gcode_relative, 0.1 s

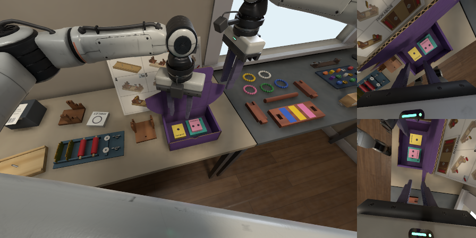R 563 -105 1026, -1 0 -100, 92 39 -1, 32. L 446 50 963, 1 0 -100, -10 -99 0, 45. Base. Head 8 55. Camera 142 11 1356, 57 8 -81, 15 -99 0

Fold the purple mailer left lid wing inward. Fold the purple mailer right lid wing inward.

T1 G91 G1 X6.2 Y2.8 Z-0.2
T2 G91 G1 X-3.3 Y7.6 Z5.7 A0.2 B0.2 C-3.9 S42.3
